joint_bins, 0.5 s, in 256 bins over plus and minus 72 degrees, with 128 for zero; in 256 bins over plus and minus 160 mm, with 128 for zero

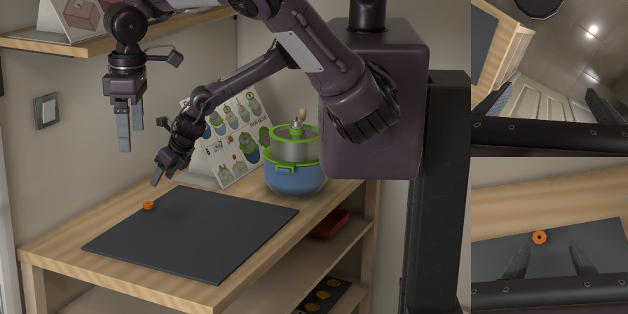R joints 63 70 -93 77 -34 -21 -60, 560 -533 104, 46 -27 -85, -49 -87 1, 57. L joints 145 23 -130 96 -72 47 153, 492 144 465, 0 0 -100, 0 100 0, 110. Torso joints 908. Base. Camera 198 1490 927, 7 -93 -35, -100 -7 0

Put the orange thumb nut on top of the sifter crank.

127 122 127 121 131 131 125 133 128 128 128 128 128 128 128 255 128 128 128 128
